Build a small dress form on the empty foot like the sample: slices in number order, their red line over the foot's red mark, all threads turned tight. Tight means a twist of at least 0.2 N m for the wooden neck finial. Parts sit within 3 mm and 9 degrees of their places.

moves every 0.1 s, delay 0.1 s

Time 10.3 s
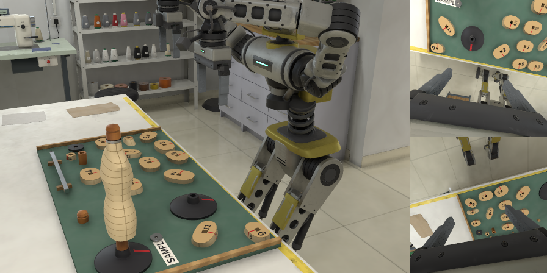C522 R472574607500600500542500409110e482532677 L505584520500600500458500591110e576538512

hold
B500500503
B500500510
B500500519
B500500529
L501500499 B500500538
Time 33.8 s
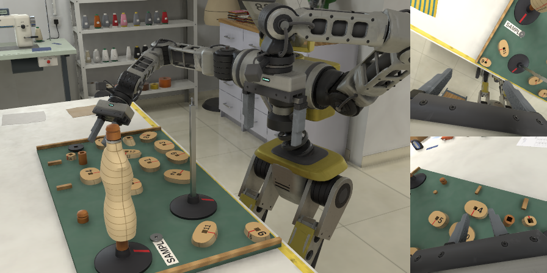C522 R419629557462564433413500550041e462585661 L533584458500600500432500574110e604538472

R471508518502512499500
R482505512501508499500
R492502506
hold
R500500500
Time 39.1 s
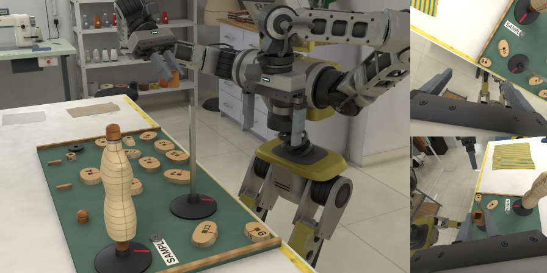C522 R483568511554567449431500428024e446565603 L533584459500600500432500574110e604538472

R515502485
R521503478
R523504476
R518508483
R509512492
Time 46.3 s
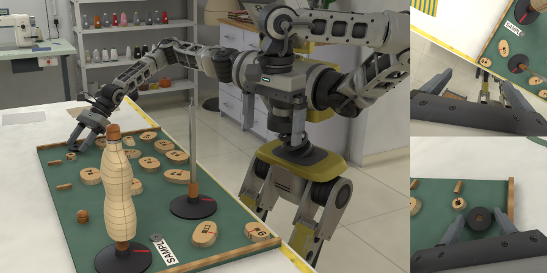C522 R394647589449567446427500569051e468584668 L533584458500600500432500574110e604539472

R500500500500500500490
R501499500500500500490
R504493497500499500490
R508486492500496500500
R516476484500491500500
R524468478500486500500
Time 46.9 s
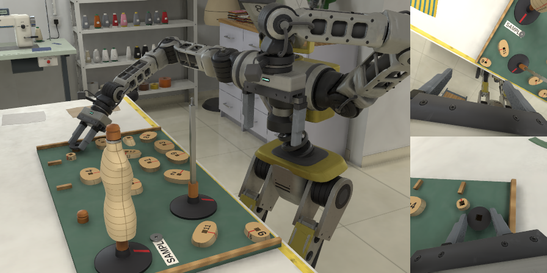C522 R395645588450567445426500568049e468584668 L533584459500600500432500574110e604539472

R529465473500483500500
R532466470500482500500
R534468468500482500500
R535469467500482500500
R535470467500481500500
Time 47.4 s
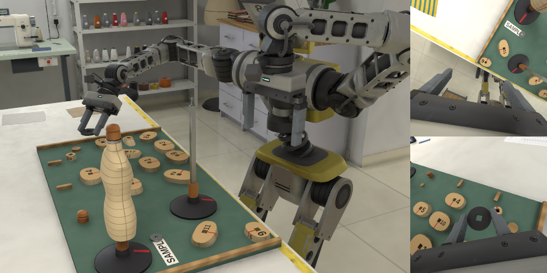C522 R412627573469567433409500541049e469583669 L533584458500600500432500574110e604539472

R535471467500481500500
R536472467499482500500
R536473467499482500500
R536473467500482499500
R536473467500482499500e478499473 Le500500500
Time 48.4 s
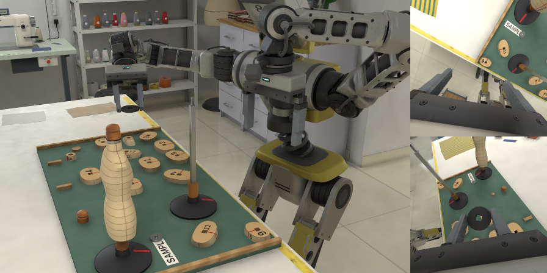C522 R453596537520567429404500473049e450583644 L533584458500600500432500574110e604539472

R536474468500482500500
R536474467500482500500e489487450
R535474468500483499500e494483451
R534475470499484500500
R531477473499485500500
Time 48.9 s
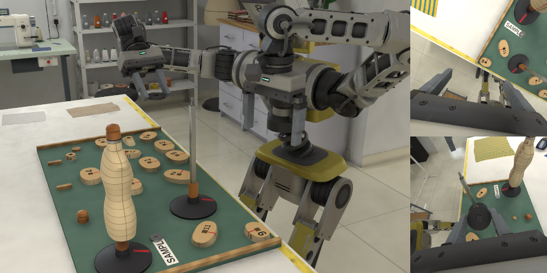C522 R473582520543567440419500442049e444577617 L533584458500600500432500574110e604539473

R524481479500488500500
R515488487500492500500
R506494494
R501498499
R500500500
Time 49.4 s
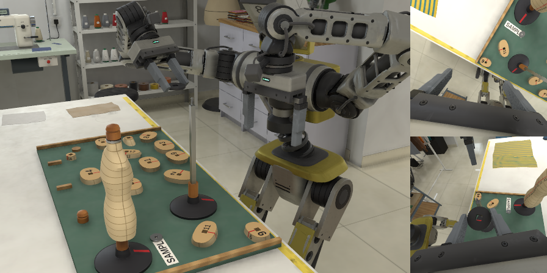C522 R484574510554567449431500427049e445572601 L533584458500600500432500574110e604539473

hold
hold
hold
R507501493
R515502485
R521503479
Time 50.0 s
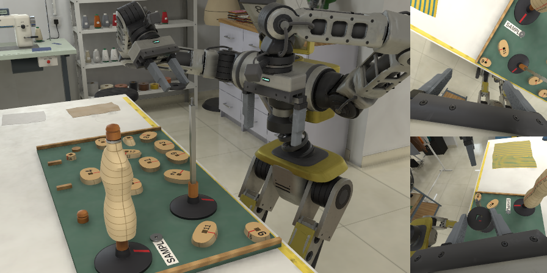C522 R485574509554567449431500428049e445572599 L533584459500600500432500574110e604539473

R522504479
R516508485
R508513493
R502520498
R500527500
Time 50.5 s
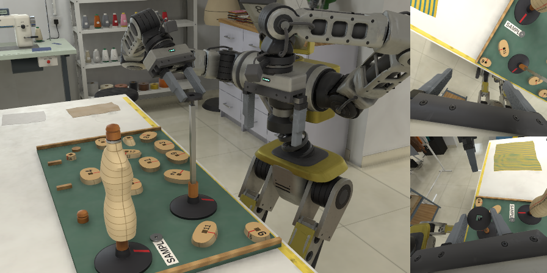C522 R494578501553567449431500428049e447572591 L534584458500600500432500574110e604539473

R499538500
R499547500
R500552500
R500553500e498524508
R500553500e499524508
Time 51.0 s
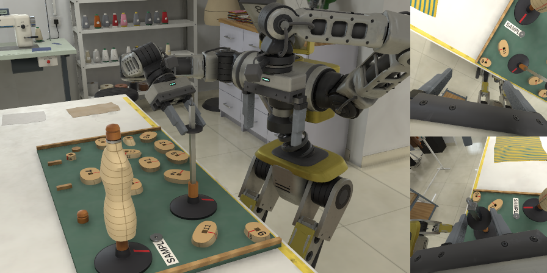C522 R494600501554567449431500428049e445584595 L533584458500600500432500574110e604539473

R500552501e500523507
R500550501
R500545500
R500531500
R500516500
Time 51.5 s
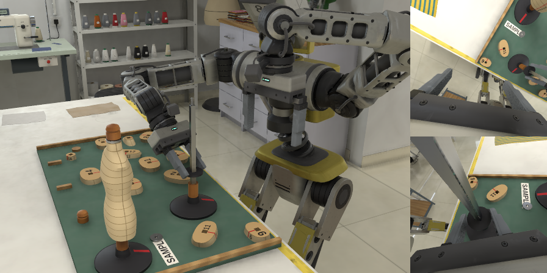C522 R494628501554567449431500428049e445596598 L533584458500600500432500574110e604539472

R500506501500500500500
hold
R500500500
hold
R499500500500500500516
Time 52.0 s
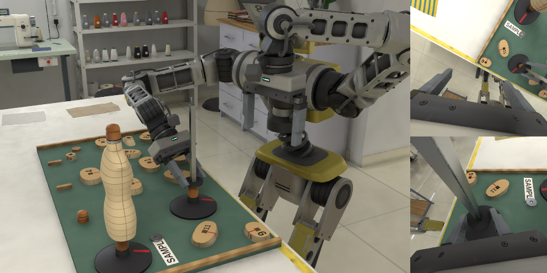C522 R494632501554567449431500428049e446599598 L533584458500600500432500574110e604539472

hold
R500500500
hold
R500500501
R496498504
R492495508
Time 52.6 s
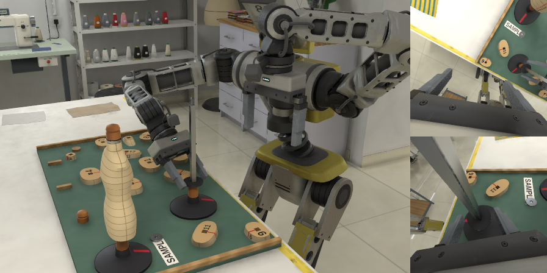C522 R494632501554567449431500428065e446599599 L533584458500600500432500574110e604539473

R485492514
R480489521
R475490528500503500500
R473492534500506500503
R473497540500510500500
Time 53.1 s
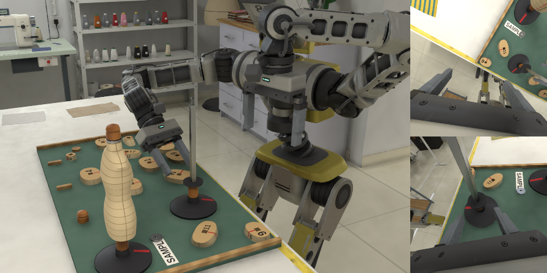C522 R483627512552567447429500430066e444597610 L533584458500600500432500574110e604539472

R474502543500512500503
R476507545500514500500
R477510547501514499500
R479512547501512500500
R480513547500510500500
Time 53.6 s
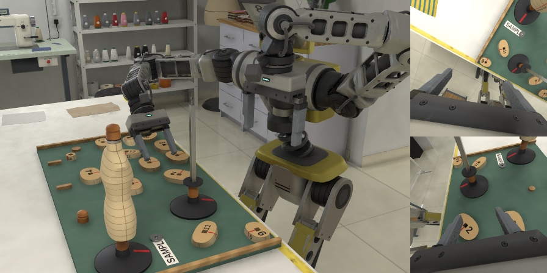C522 R469630536538567436414500449071e449594641 L533584458500600500432500574110e604539472

R480513545500507500500
R481512542500503500503
R486509532500501500500
R491505521
R496503510
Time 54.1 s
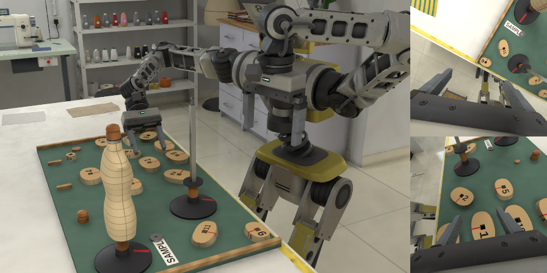C522 R460636558531567432410499457074e462587662 L533584459500600500432500574110e604539472

hold
hold
hold
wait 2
R499507500
R499515500
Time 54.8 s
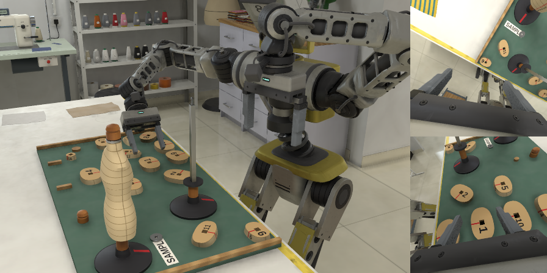C522 R459636559532567433410500457074e463586663 L533584458500600500432500574110e604539472

R500520500
R500522500500499500500
R500518500
R500512500
R500506500
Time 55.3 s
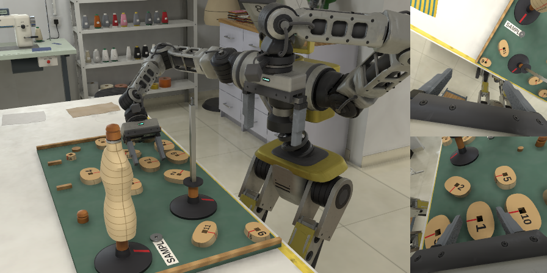C522 R459646559533567433410500456074e462588662 L533584458500600500432500574110e604539473

R500502500
hold
R500500500500500500460
R500500500500500500460
R500500500500500500460
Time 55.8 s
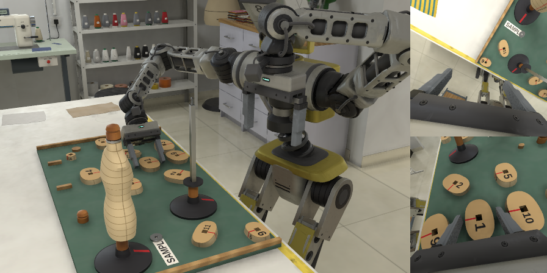C522 R459648559532567433410500456058e462589661 L533584458500600500432500574110e604539472

R500500500500500500490
R500499500500500500490
R501492498500500500490
R503483495
R506471490
R509460485
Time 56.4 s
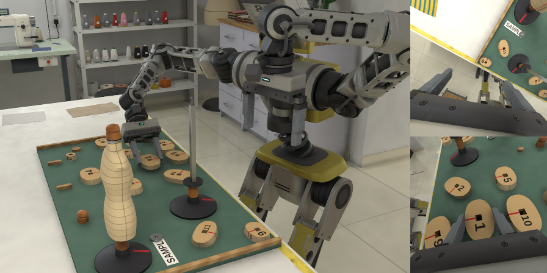C522 R460644558532567433410500456056e462588661 L533584458500600500432500574110e604539472

R512454481
R514453478
R515454476e485498482
R515454475e482495476
R516455474
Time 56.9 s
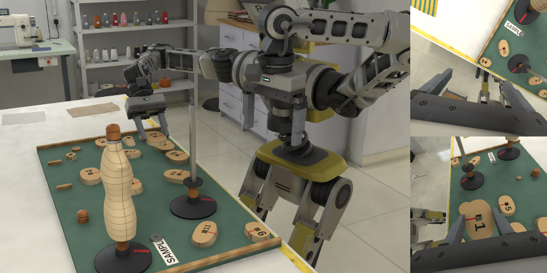C522 R466620548532567433410500456056e457588656 L533583459500600500432500574110e604539472

R516456474
R516456473
R516456473
R517456473
R517456473
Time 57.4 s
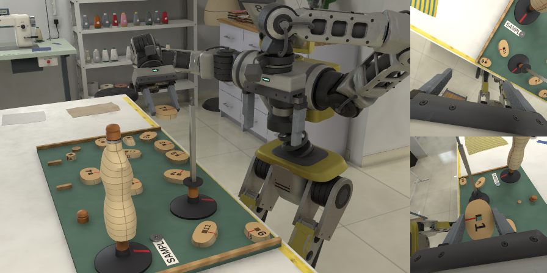C522 R475598535532567433410500456056e447583637 L533584459500600500432500574110e604539472

R516458474e493476462
R514461476
R511470483
R507481489
R503491495
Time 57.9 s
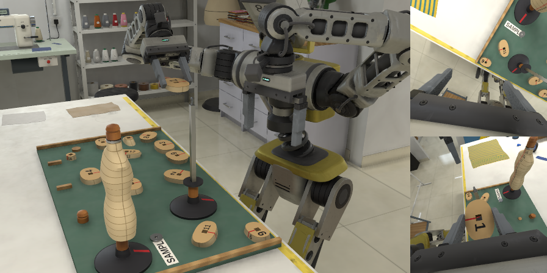C522 R484574521532567433410500456056e444572617 L534584458500600500432500574110e604539472

hold
R500500500
hold
R500500499
R504501491
R509501482
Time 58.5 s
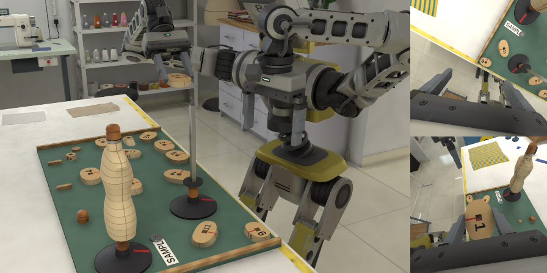C522 R485572519532567433410500456056e444570615 L533584459500600500432500574110e604539472

R514501471
R517502464500499500500
R515504467
R511505476
R506509487
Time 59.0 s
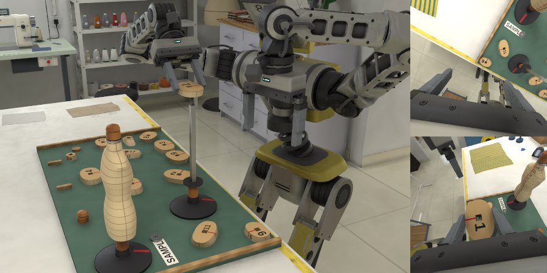C522 R493573503533567434411500455056e446568599 L534584458500600500432500574110e604539472

R503515495
R501522499
R500529500
R500538500e496515508
R500546500
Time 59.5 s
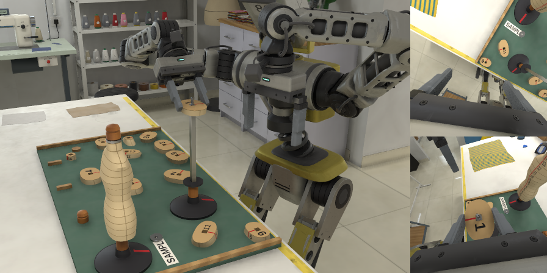C522 R494585500533567433411500455056e446572597 L533584458500600500432500574110e604539472

R500550499
R499550499
R500550500
R500550500
R500547500
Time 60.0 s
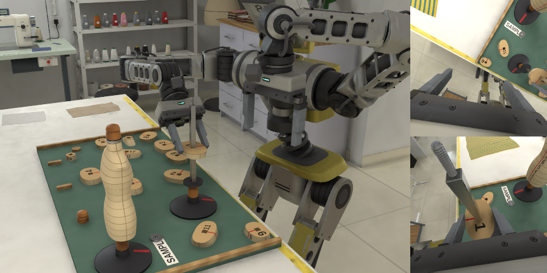C522 R494612500533567433411500455056e444585600 L533584458500600500432500574110e604539472

R500542500
R500529500
R500515500e501504499
R500506500
hold
